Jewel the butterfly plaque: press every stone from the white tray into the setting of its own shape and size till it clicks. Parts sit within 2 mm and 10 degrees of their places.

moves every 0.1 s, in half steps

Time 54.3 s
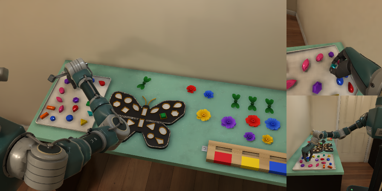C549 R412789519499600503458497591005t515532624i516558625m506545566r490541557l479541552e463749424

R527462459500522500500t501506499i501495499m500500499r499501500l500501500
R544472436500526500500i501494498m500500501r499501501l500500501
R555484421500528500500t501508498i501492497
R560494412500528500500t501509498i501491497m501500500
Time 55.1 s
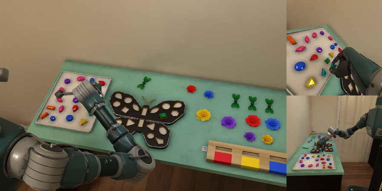C549 R436782485500600504498496600004t515532624i516559626m507545564r490543557l478542551e484755396

R563500408498528500500
R563500410498528498500
R563502410498526498500
R560504414500526500500
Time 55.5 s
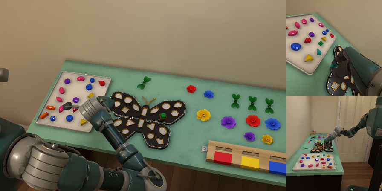C549 R451782466501600504518496598004t515532624i516559626m507545563r490543556l478542551e492755377

R555506421500526500500
R540510440498524498500
R526514461498520498500
R511516482498512498500
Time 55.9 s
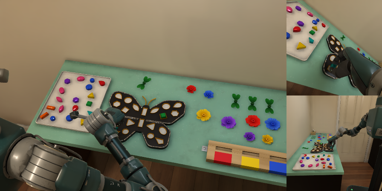C549 R459785454502600503534496594004t515532624i516559626m507545563r490543556l478542551e496752362

R503514493t501508498i501491497m500500499
R498512500t501505499i501494498m500500501
R496508501500500500500m500500502r500500501l501499501
R496504499r500499502l501499502
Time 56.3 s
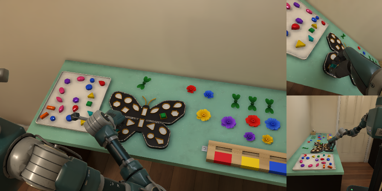C549 R459787454502600503535497594005t515531624i516559625m507545565r490543557l478541552e495752361

Rm500500502r500499502
hold
hold
R498502500
R500508500
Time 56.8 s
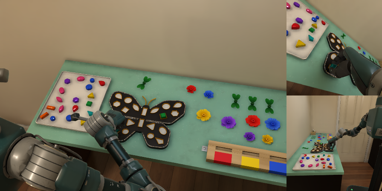C549 R459788454502600503535497594005t515531624i516559625m507545566r490542559l478541553e495753361

R498512498
R498512498
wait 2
Rt500508498
Rt500509498i501492498
Rt500507498i500494498m500500499
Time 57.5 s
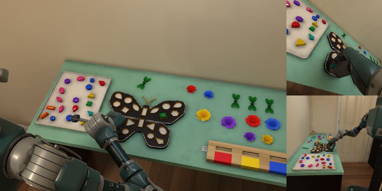C549 R459789454502600503535496594005t515532624i516559625m507545566r490542559l478541553e495753360

Rt500502499i500498499m500500499
Rt500499500i500501500m500500501
Rt500498500m500500501
Rt500498500i500502500
R498498498t500497500i500502500
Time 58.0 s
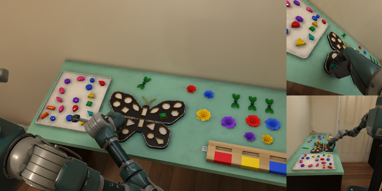C549 R459790454502600503535497594008t515530624i516560626m507545566r490542559l478541553e495753360

R498494500t500495500i500506500m500500501r500500501l500500501e510490500
R498486500t500497500i499506500m500500502r500500503l500498503e510490500
R498478500t500499500i499504500r500500504
R503478506t500501500m500500502l501499503
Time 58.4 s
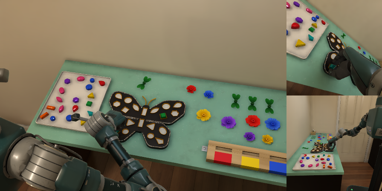C549 R459787454502600503535497594015t515526624i515567625m507545568r490542561l478539556e496752361

R509482515m499500502r500500502l501499502
R514490522r500500502l501500502
R516498522m500500502l500500502
R508506513m500500502r500500502
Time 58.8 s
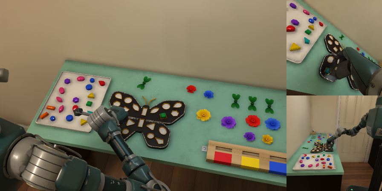C549 R462785458502600503535497594014t515527624i515567626m506544570r490542564l479539558e496751364

R503512504502500500500m500500502r500499501
R498516498m500500502r500499501
R500520498m500500502r500499501
R500524500
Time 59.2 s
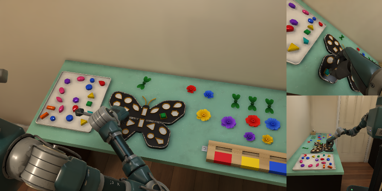C549 R463786458501600504535496594013t515527624i515567626m506544573r490541566l478539559e496751363

R500526500m500500501
Rm500499501
Rt500500501
hold
hold
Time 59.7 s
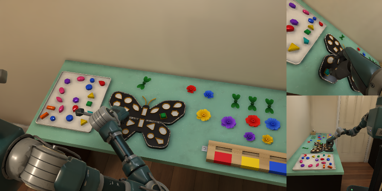C549 R462786459501600504535496594013t515527624i515567626m506543574r490540566l479539559e496751363

R500508500t500498502i500501500
R496490501500502498500t500497502
R480482514502508498500
R456478526502512500500t500498500
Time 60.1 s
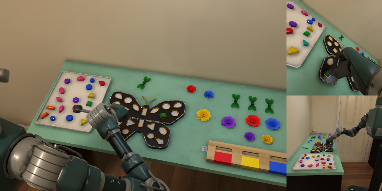C549 R460784461501600503538497592016t515525626i515568626m506543574r490540566l479539559e495753366

R432484538502512500500t500500499
R419490549500512498500e446538595
R410496556500514498500e435534603
R407498559500514498500e426528600
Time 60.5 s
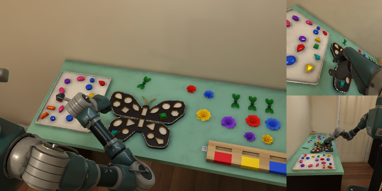C549 R443782472502600503547496588015t515525625i515568626m506543574r490540566l479539559e483761385

R405500559500514500500e421522595
R407498559500512500500
R407498559500512498500
R407500559500512498500
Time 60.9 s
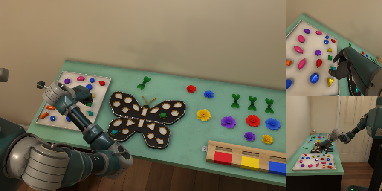C549 R423782484503600502555497583015t515525625i515568626m506543574r490540566l479539559e465764405

R405500559502514500500
R406500557502514500500e414482568
R412502554500512500500e433462573
R420508551500512500500e452448571
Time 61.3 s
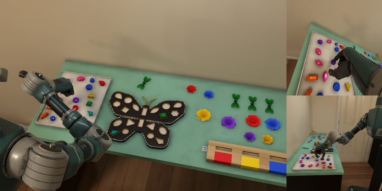C549 R404783497503600502563497577015t515525625i515568626m506543574r490540566l479539559e447760421

R440514539502512500500e463454555
R462520525502510500500e476468535
R481528509e493480517
R494532501e508486509
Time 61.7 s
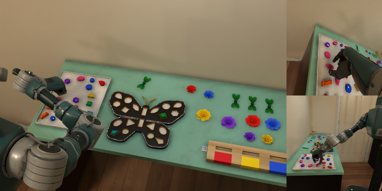C549 R397787502504600502568496574015t515525625i515568626m506543574r490540566l479539559e441753429

R500528498e511492504
R502518498e509494505
R500508498e505496503
hold
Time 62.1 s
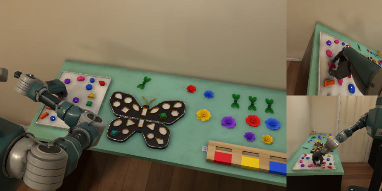C549 R397791502504600502568496574015t515525625i515568626m506543574r490540566l479539559e443751430

hold
R502502498500500502500t500506500i500495500
Re513492502
R502500498t500506500i500494500
R502500500500498500500t500506500i500494500
